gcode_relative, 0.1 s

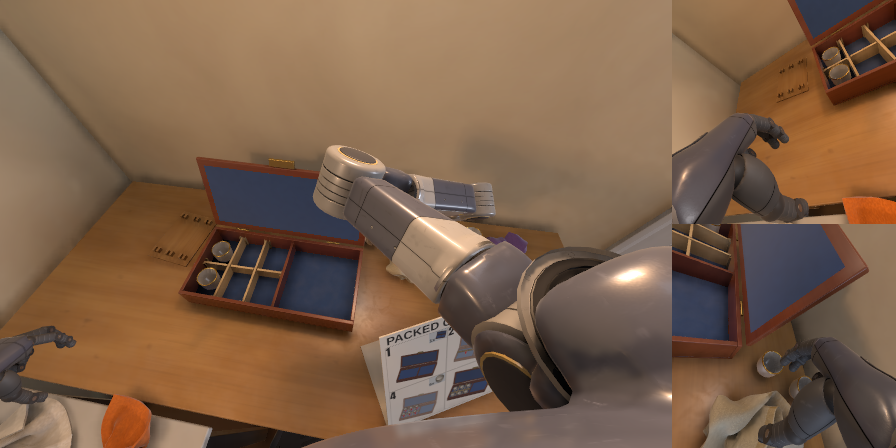R 440 -343 945, -1 0 -100, 89 46 -1, 78, tips 15 0 125, 23 93 125, 6 94 125, -10 41 66, -21 39 60. L 346 452 1002, 0 0 -100, -98 20 0, 72, tips 15 -3 124, 24 -90 126, 7 -91 125, -10 -40 66, -21 -39 59. Base. Head -19 53. Camera 103 -23 1553, 57 -20 -80, -32 -95 0

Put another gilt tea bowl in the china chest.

T1 G91 G1 X8.9 Y1.4 Z-10.9 A0.0 B-0.1 C0.2 S78.8
T2 G91 G1 X0.0 Y0.0 Z0.0 A0.0 B0.0 C0.0 S72.4
